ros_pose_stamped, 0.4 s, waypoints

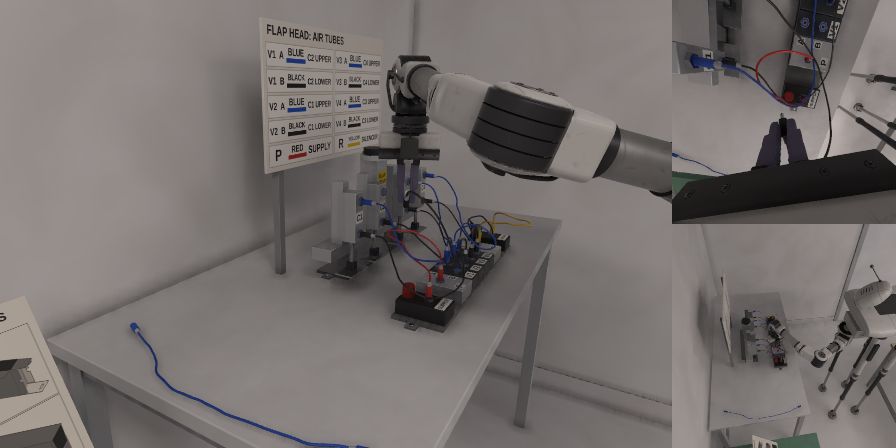R 756 -54 1095, -1 1 -100, -92 -39 0, 10. Base. Camera 426 776 1300, 49 -83 -28, -86 -51 1
pose: {position: {x: 0.7556, y: -0.0542, z: 1.0954}, orientation: {x: -0.832, y: 0.554, z: 0.006, w: 0.004}}
gripper: {position: 0.0102}
base: {forward: 0.0000, left: 0.0000, turn_left: 0.000}

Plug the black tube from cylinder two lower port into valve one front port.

pose: {position: {x: 0.7265, y: -0.1090, z: 1.0959}, orientation: {x: -0.693, y: 0.715, z: 0.059, w: 0.064}}
gripper: {position: 0.0000}
base: {forward: 0.0002, left: -0.0001, turn_left: 0.000}
